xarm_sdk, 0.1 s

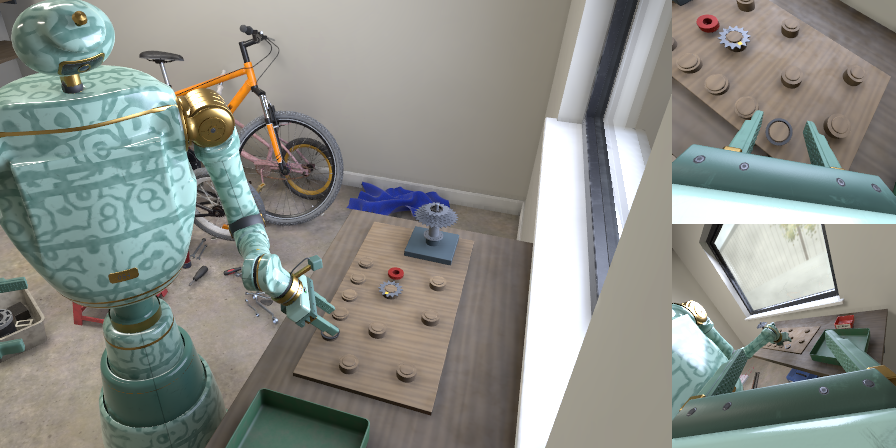R 401 -153 351, 7 99 -7, 98 -9 -19, 110. L 342 394 65, 18 65 -74, 95 -31 -4, 57. Base. Camera 1153 25 919, -75 35 -56, 43 90 0
right.set_servo_cartesian([401.4, -153.3, 351.4, -109.8, -78.2, 15.1])
right.set_gripper_position(850)
left.set_servo_cartesian([342.4, 394.5, 64.9, -176.6, -42.3, 69.6])
left.set_gripper_position(441)
base.move(0.0, 0.0, 0.0)

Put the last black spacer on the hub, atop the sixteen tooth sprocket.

right.set_servo_cartesian([401.3, -153.1, 351.5, -109.8, -78.2, 15.2])
left.set_servo_cartesian([342.2, 394.6, 59.6, -176.6, -42.4, 69.8])
base.move(0.0, -0.1, 0.0)
